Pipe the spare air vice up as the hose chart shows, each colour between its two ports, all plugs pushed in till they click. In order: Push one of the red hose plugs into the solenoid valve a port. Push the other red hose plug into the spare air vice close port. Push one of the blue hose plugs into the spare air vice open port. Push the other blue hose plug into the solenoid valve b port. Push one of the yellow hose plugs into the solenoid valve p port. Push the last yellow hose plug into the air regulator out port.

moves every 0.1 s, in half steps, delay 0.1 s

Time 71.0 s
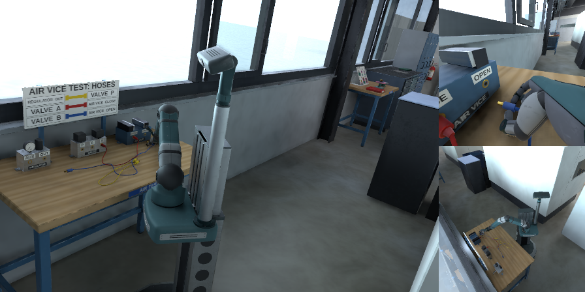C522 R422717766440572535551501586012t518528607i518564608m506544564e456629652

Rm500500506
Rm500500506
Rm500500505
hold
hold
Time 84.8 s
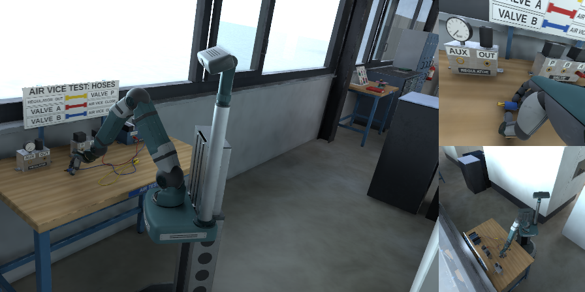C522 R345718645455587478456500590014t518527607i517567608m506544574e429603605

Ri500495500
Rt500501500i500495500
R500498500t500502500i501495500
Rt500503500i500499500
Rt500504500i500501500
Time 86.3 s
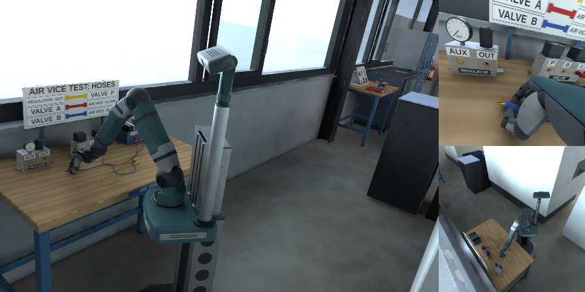C522 R345718645455587478456500590003t518533606i518558607m506544567e430603605

R500490500
R502478501
R503462503498502499500m500501498
R505454510496506501500
R510456520489514501500
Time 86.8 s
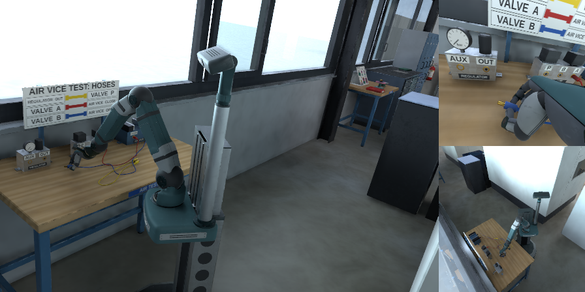C522 R345711646455586478458501591003t518533606i518558607m506544564e433601604

R515462531484520499500
R519470536480524497500
R522474541479528499500
R523474544478530501500
R525474545479530499500
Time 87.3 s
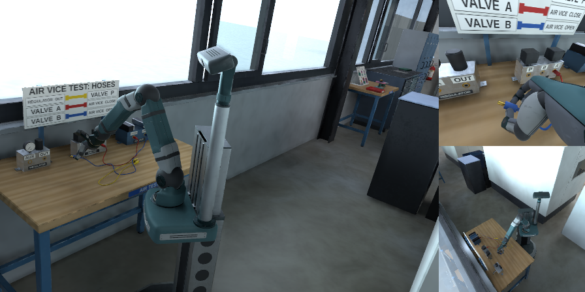C522 R350702654449582474478517596003t518533606i518558607m506545563e439597603

R525476545479530499500
R525478545479532499500
R524482546479532499500
R525490545481530500500
R525500545481532500500
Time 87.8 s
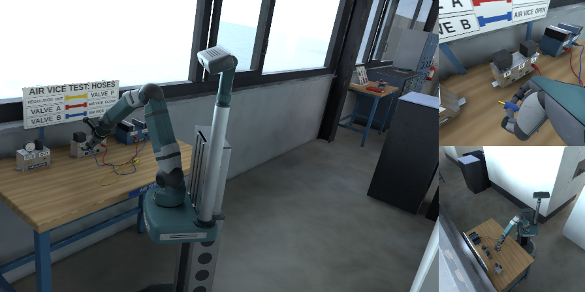C522 R356696666442577474507536593003t518533606i518558607m506545563e442597605

R524508542481532500500
R523510544481532500500
R525510545484532499500
R525510543484532499500
R524510542484532499500
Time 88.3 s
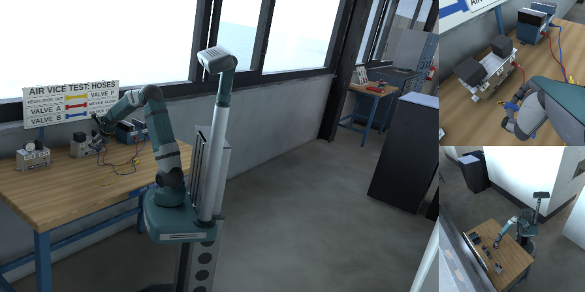C522 R362698678435573480534551579003t518533606i518558607m506545563e442599610

R519514543485530499500
R512520540487526500500
R501528534492518499500
R491532526496508499500
R487528519
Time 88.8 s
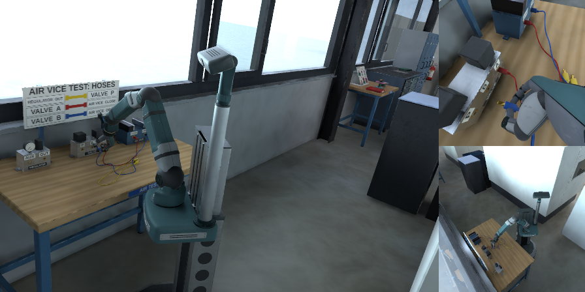C522 R364704688432572487550560563003t518533606i518558607m506545563e438604617

R490520511
hold
R499502502
hold
R500500500
R500500500498502499500
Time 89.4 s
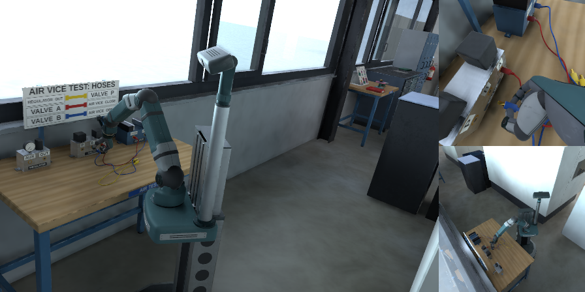C522 R362707690432572487550560562003t518533606i518558607m506545563e436607621

R499500502496502499500
R497500508493502495500
R495502513488506492500
R493502519485508488500
R493502519487506489500
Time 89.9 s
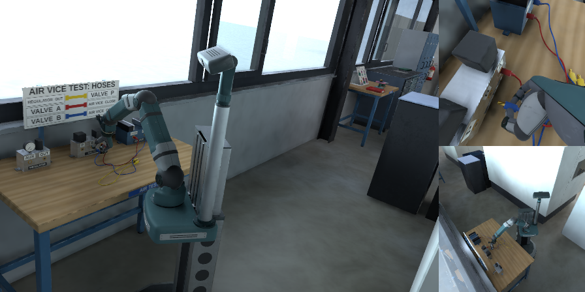C522 R361708692435574484556561556003t518533606i518558607m506545563e434609623

R494502517490504492500
R494502511493504495500t501509496i502490496
R494502506
R494500504
R494498506
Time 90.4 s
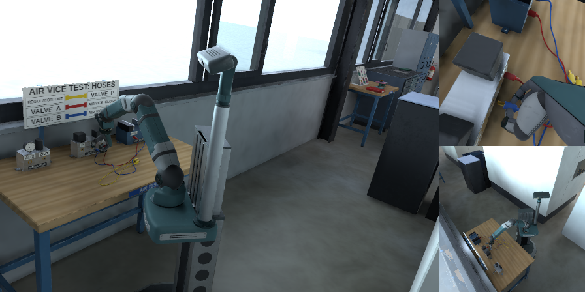C522 R360708695438576481561562550003t518533607i519558608m506545563e430615627

R494500506
R492500504
R492498504
R494500504
hold
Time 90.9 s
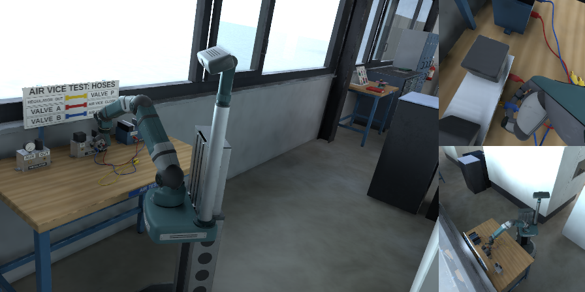C522 R358708697438576481561562550003t519533607i519557608m506545563e429616628

hold
hold
R500498500502506505500
R499498502507512509500
R500500500508514513500
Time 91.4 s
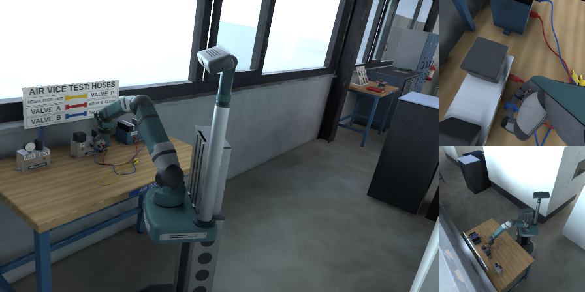C522 R358708697436575484561563549003t518533607i519557608m506545563e430616628

R500500500509516516500
R500500500511518517500
R500498500511518518500
R500498500509518518500
R500500500507518517500t501510495i501490495
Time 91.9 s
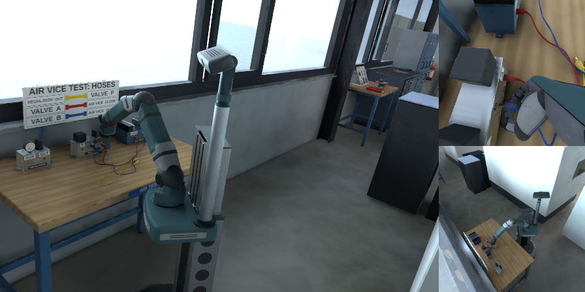C522 R357708697424564502558568546003t518533607i519557608m506545563e432611624

R500502500506518519500
R500500500504520518500
R500500500502520520500
R500500500502518518500
R501500503502512511500
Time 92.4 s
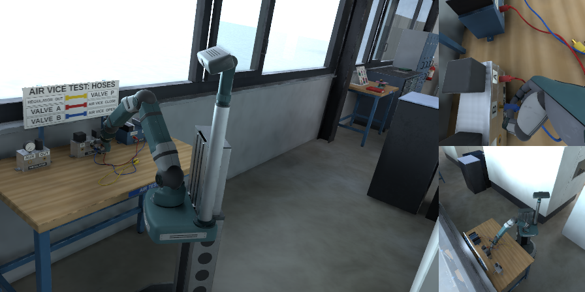C522 R357707698415550519553575539003t516533607i518557608m506545563e434608622

R501498503501504504500
hold
hold
hold
R501500504505494498500t503513493i503487493
R501498504510486497500t504521487i504481487m500500501
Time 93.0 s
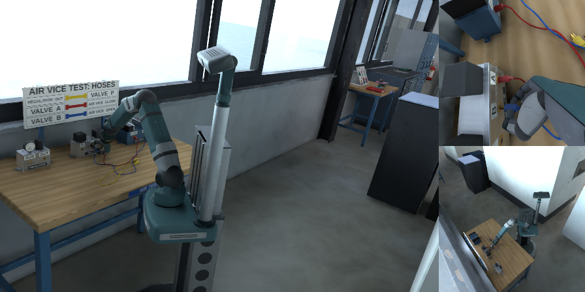C522 R357707698414547522552577537003t516533607i518557608m506545562e434608621

R499498504512484496500t505525483i506477483
R498498506514484496500
R496496505515486499500
R494494506513490500500
R489494507508494501500
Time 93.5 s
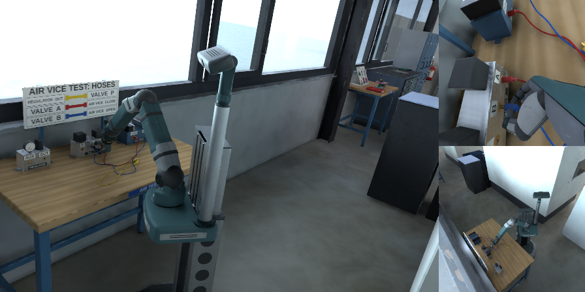C522 R357708698413547516548571552002t517534607i518557608m506545563e434608622

R485492507
R482492509
R484492509502498501500
R482490511
R478490514
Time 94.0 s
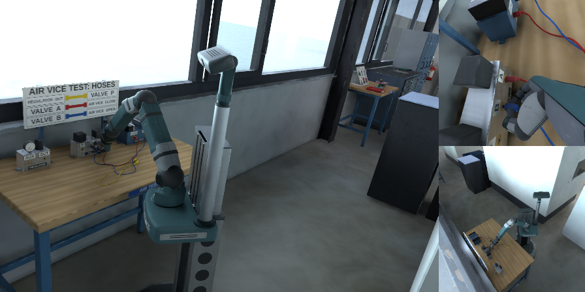C522 R356707699413547515547569555002t517534607i518558609m506545563e434609622

R478490514
R478490514
R478492514
hold
hold
